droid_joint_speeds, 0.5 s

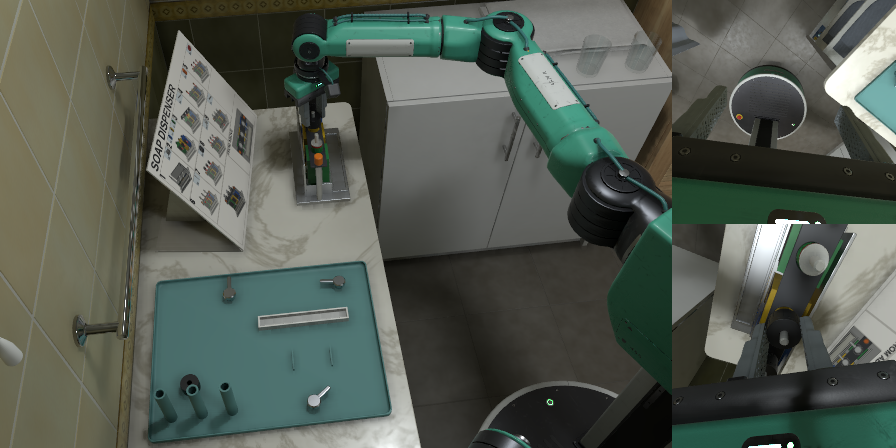R joints 88 112 -89 76 91 -89 -130, 232 -865 167, 0 -1 -100, 100 8 0, 32. L joints 104 13 -80 83 -78 104 -107, 578 -17 360, 0 0 -100, 0 -100 0, 110. Torso joints 639. Base. Camera 793 47 1175, -34 -50 -79, -83 56 0

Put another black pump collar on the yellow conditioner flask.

[-0.09, 0.00, 0.04, 0.00, 0.05, 0.03, 1.75, 0.80, 0.00, 0.00, 0.00, 0.00, 0.00, 0.00, 0.00, 0.00, 0.000, 0.000, 0.000, 0.000]
